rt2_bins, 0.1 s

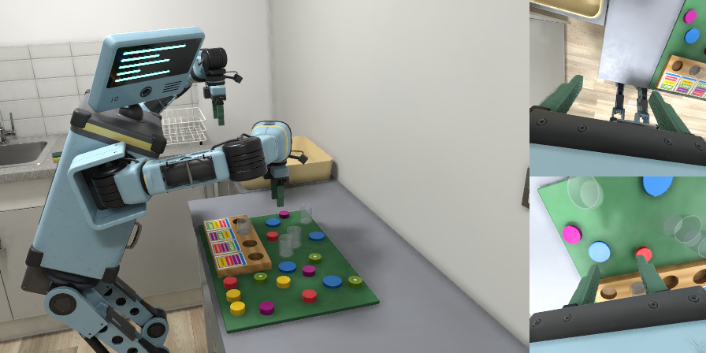R 524 -83 119, -1 0 -100, 0 -100 0, 55. L 398 216 327, 0 0 -100, 0 -100 0, 100. Base. Camera 170 -1415 717, 22 91 -35, 97 -25 -4

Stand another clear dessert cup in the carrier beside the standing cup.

0 144 132 125 128 128 128 127 128 128 128 128 128 128 23 128 128 128
